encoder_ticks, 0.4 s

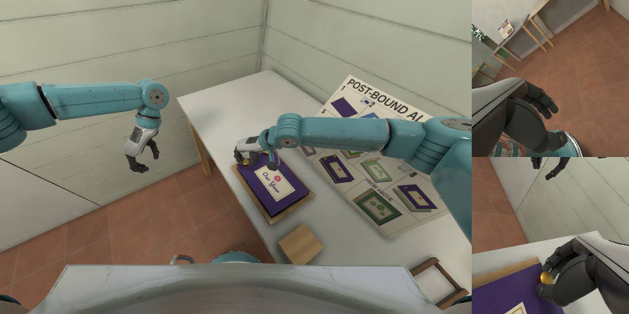R joints 81 34 -97 105 62 -44 19, 460 -37 882, -1 -1 -100, 50 87 -1, 17, tips 16 31 124, 24 63 125, 6 64 125. L joints 97 38 -107 87 102 -108 -162, 431 287 928, 0 0 -100, 86 -52 0, 33, tips 15 -23 124, 24 -70 125, 7 -71 126. Torso joints 316. Base. Head 0 54. Camera 138 0 1362, 58 0 -81, 0 -100 0
2975,2434,946,3242,2754,1551,2267,17,16,31,124,24,63,125,6,64,125,3146,2477,828,3036,3212,820,205,33,15,-23,124,24,-70,125,7,-71,126,316,0,0,2048,2049,2666

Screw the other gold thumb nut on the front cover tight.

2856,2354,1041,3329,2379,1151,2903,2,17,47,119,22,54,122,6,56,122,3146,2476,828,3035,3211,820,204,33,15,-23,124,24,-70,125,7,-71,126,316,0,0,2048,2049,2666
